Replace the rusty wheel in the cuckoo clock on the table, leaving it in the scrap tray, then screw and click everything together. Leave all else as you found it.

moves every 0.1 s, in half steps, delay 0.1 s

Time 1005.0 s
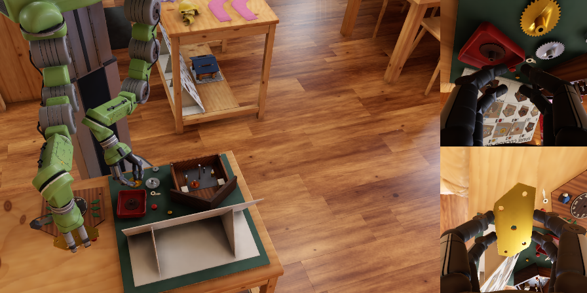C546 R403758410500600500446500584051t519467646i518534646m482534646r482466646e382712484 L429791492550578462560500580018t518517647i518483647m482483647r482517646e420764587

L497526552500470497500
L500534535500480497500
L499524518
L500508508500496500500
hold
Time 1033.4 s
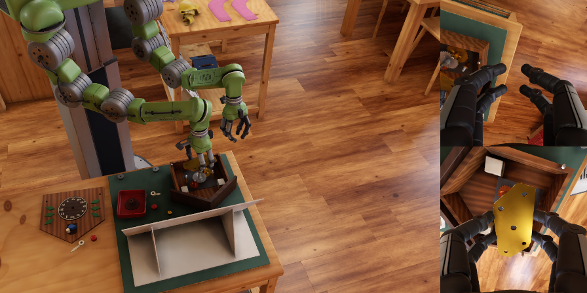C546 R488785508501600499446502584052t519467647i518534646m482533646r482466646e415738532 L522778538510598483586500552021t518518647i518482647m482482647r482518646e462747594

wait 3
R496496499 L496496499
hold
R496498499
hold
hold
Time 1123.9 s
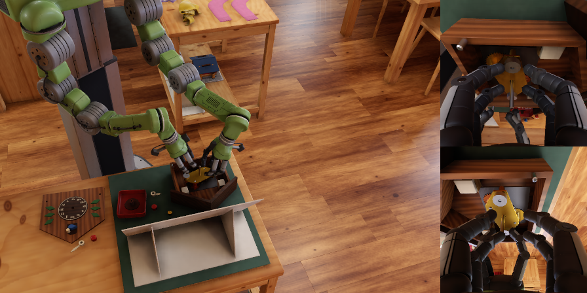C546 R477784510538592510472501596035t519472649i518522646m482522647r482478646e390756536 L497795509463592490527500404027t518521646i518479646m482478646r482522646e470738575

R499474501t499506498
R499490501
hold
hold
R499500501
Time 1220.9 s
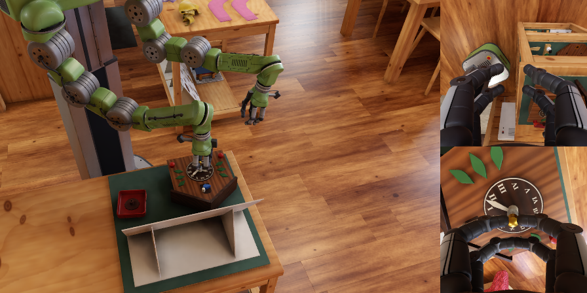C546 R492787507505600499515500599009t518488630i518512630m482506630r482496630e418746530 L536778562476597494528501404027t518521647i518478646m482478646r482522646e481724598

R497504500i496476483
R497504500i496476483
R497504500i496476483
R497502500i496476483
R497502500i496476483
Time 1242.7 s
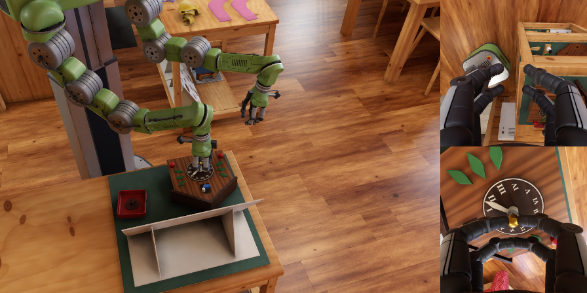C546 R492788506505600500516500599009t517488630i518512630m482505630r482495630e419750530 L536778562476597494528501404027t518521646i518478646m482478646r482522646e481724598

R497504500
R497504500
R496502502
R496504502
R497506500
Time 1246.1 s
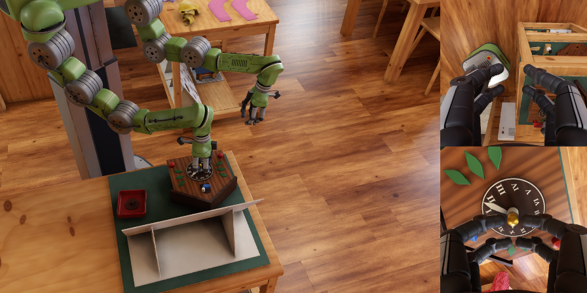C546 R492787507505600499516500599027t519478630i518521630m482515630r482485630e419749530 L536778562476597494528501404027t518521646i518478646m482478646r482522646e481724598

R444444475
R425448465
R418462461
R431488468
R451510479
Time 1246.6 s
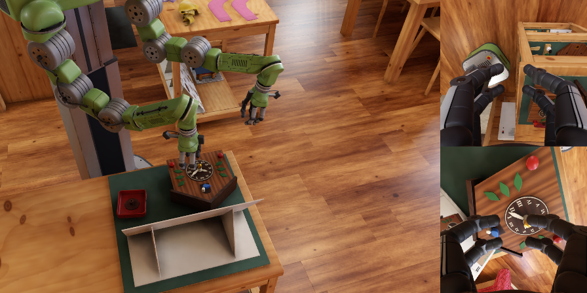C546 R477775499506600499516500599034t519475630i518525630m482524631r482476630e408745528 L536777562476597494528501404027t518521647i518478646m482478646r482522646e481724598

R477514489
hold
R497500500
hold
hold
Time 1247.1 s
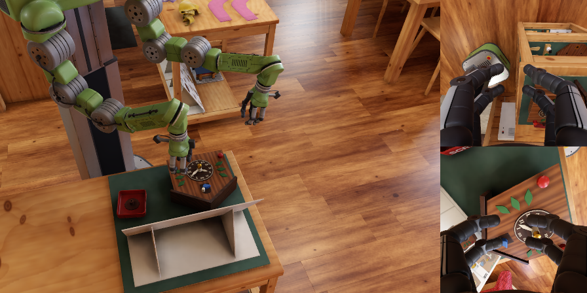C546 R473777497505600499516500599034t519475630i518525630m482524631r482476630e406746528 L536778562476597494528501404027t518521647i518478646m482478646r482522646e481724598

hold
hold
hold
hold
hold
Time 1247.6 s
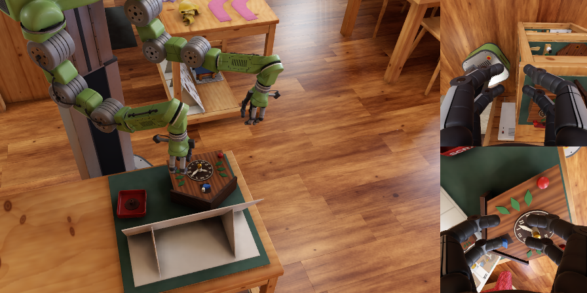C546 R473777497505600499516500599034t519475630i518525630m482524631r482476630e406746528 L536777562476597494528501404027t518521647i518478646m482478646r482522646e481724598

hold
hold
hold
hold
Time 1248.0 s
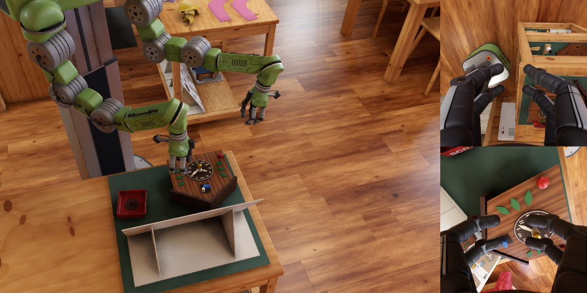C546 R473777497505600499516500599034t519475630i518525630m482524631r482476630e406746528 L536777562476597494528501404027t518521646i518478646m482478646r482522646e481724598

hold
hold
hold
hold
hold
R497498500
done
